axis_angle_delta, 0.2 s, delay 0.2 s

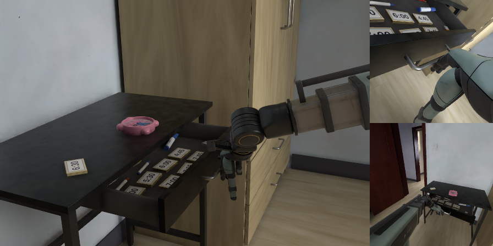R 401 396 14, 0 1 -100, 96 -27 0, 96, tips 15 -12 123, 22 101 126, 6 106 126, -10 40 66. Camera -449 830 521, 89 -33 -33, -35 -94 -2

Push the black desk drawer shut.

position: 5.7 5.5 0.0; rotation: -0.08 0.00 1.00 0.3; gripper: 9.6; thumb: 0.0 0.0 0.0; index: 0.4 0.9 -0.3; middle: 0.0 -0.1 0.0; ring: 0.0 0.0 0.0
